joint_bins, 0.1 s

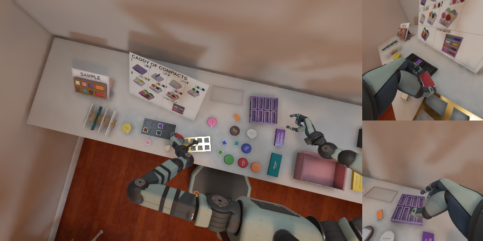R joints 128 37 27 124 1 26 -1, 507 -93 236, 10 66 -75, 99 -16 -1, 28, tips 13 11 104, 13 68 105, 5 36 63, -8 34 55. L joints 22 93 101 131 -1 66 -16, 329 420 62, 41 -13 -91, -28 -96 1, 28, tips 13 -12 105, 13 -66 105, 5 -38 53, -9 -36 47. Torso joints 825. Base. Camera 278 388 1239, 12 3 -99, 22 -98 -1

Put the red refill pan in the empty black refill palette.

128 128 128 128 128 128 128 90 128 128 128 128 128 128 128 128 128 128 128 128 137 126 133 124 170 125 161 41 128 128 128 128 128 128 128 128 128 128 128 128 128 128 128 128
